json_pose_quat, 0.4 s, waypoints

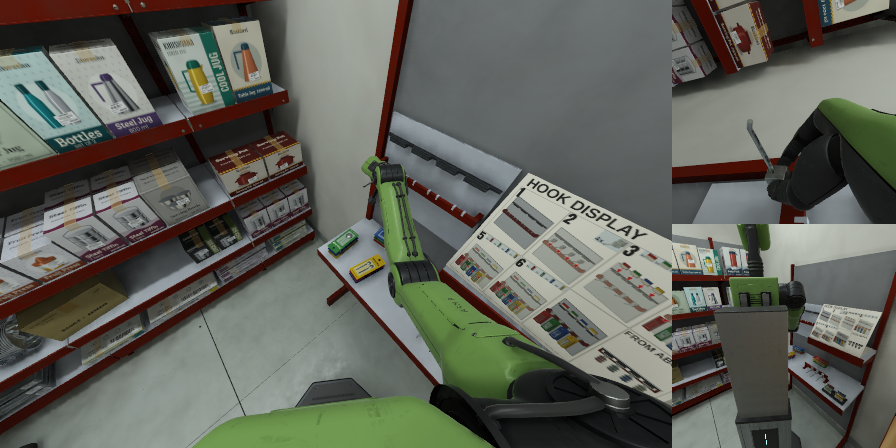R 765 -226 392, 46 -48 -74, 82 54 16, 5, tips 15 33 124, 16 62 125, 6 45 63, -10 42 56. Base. Head -6 50. Camera 127 -8 915, 63 -6 -77, -10 -99 0
{"arm": {"position": [0.765, -0.226, 0.392], "rotation": [0.345, 0.468, 0.808, -0.099], "gripper": 0.005, "thumb": [0.015, 0.033, 0.124], "index": [0.016, 0.062, 0.125], "middle": [0.006, 0.045, 0.063], "ring": [-0.010, 0.042, 0.056]}, "base": [0.000, 0.000, 0.000], "head": [-0.101, 0.878]}

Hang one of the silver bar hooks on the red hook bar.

{"arm": {"position": [0.795, -0.250, 0.437], "rotation": [0.324, 0.447, 0.821, -0.144], "gripper": 0.000, "thumb": [0.017, 0.042, 0.121], "index": [0.017, 0.052, 0.123], "ring": [-0.010, 0.043, 0.055]}}
